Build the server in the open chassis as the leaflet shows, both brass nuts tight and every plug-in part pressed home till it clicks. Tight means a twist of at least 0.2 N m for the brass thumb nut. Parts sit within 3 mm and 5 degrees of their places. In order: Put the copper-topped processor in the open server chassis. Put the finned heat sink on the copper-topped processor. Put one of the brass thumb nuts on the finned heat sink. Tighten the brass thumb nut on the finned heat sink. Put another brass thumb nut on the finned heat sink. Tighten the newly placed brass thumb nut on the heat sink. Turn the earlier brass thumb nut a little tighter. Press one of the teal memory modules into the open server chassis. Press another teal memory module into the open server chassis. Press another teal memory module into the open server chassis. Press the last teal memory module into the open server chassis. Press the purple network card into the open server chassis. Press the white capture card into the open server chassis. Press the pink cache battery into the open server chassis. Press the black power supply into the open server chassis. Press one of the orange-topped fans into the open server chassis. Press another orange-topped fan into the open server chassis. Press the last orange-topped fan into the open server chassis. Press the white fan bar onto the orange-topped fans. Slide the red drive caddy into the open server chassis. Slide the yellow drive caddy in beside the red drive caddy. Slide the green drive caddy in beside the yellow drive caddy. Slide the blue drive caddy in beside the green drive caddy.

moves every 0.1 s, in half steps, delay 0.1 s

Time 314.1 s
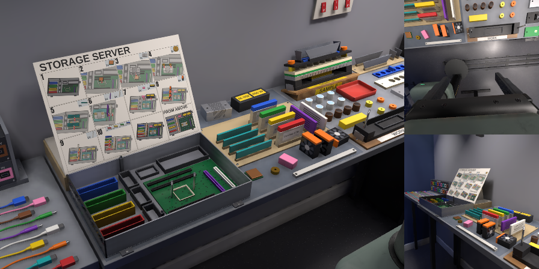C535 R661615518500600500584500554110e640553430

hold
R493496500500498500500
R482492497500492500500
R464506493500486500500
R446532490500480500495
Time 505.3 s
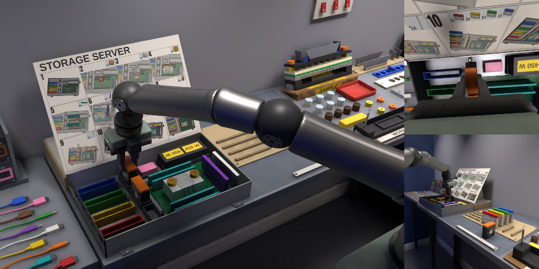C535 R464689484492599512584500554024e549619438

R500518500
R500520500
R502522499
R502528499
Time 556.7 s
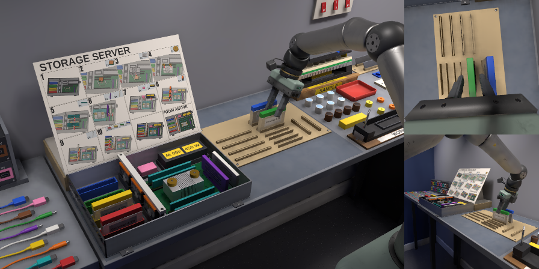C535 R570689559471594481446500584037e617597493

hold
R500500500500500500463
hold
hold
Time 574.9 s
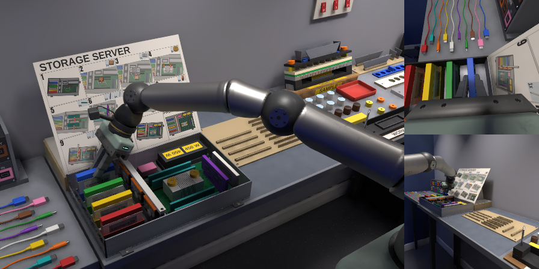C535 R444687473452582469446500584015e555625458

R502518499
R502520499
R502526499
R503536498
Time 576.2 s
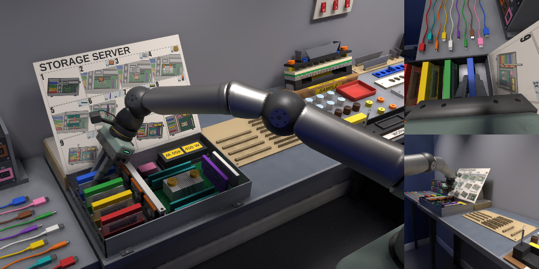C535 R444689473451582469447500585015e556626458

R500498500
hold
hold
hold
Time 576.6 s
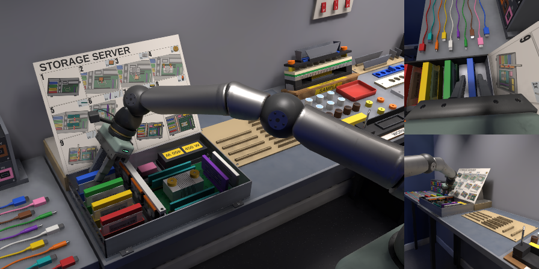C535 R444689473452582469447501585028e555627458

hold
R502482499
R503460498
R521444492e520430498
R540442486500500500504e538394498
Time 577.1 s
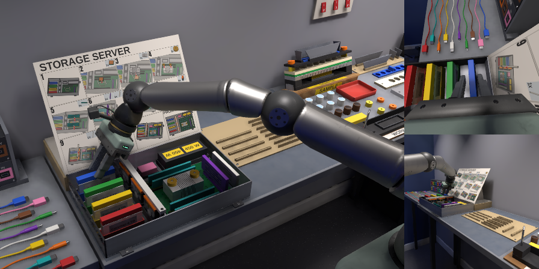C535 R444685473452582469447501585028e556624458

R562438480e556378500
R575442475500500500508
R581442472
R577442469499498498506
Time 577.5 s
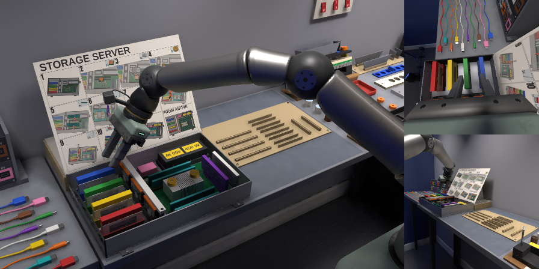C535 R457672469452582470447500585037e567598457

R570450473499498498500
R559458478500498500507
R546468483
R532476488499500498500
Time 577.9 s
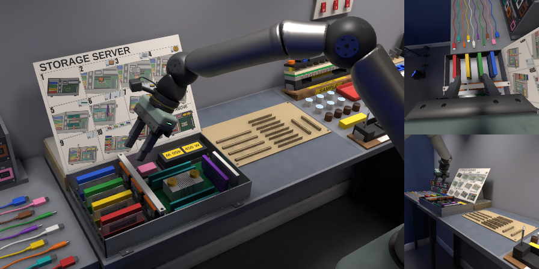C535 R473660463452582470447500585050e582580454

R518488494
hold
hold
hold
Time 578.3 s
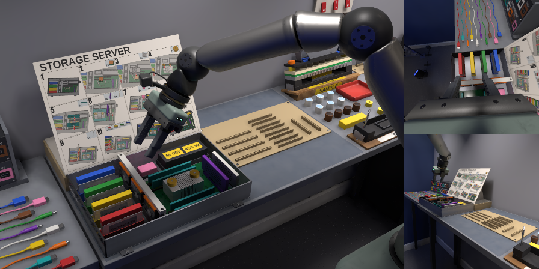C535 R477657461452582469447501585050e586576453

hold
hold
hold
hold
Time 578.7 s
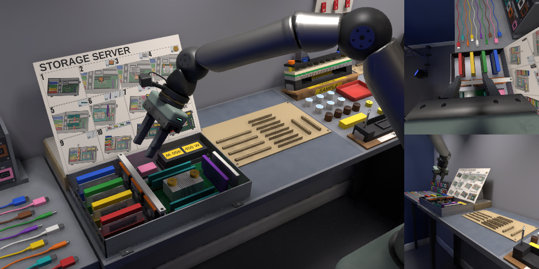C535 R477657461452582469447501585050e586576453

hold
hold
hold
hold
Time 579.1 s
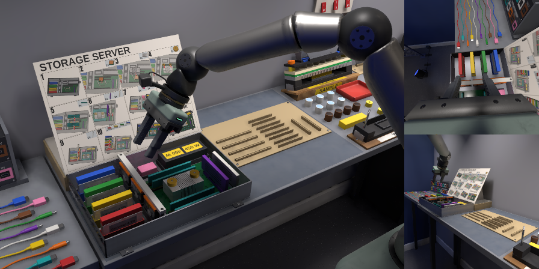C535 R477657461452582469447501585050e586577453

done
